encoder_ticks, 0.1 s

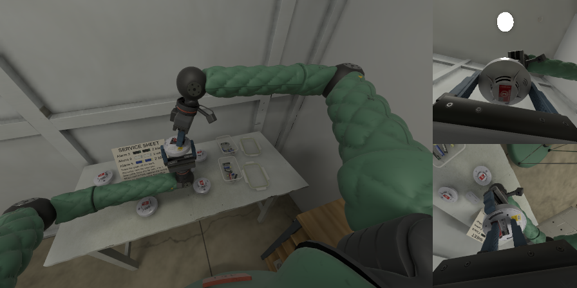R joints 95 42 -87 130 97 -74 19, 565 -18 404, 0 31 -95, -93 34 11, 26. L joints 58 30 -95 110 -125 -99 -84, 569 -3 375, 0 -1 100, 0 -100 -1, 99. Torso joints 750. Base. Head -17 42. Camera 144 -26 755, 70 -22 -68, -29 -96 0
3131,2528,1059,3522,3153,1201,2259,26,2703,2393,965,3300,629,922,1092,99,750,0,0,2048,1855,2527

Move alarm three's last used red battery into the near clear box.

3130,2533,1058,3524,3156,1198,2258,26,2703,2392,969,3301,630,919,1090,89,750,0,0,2048,1856,2526
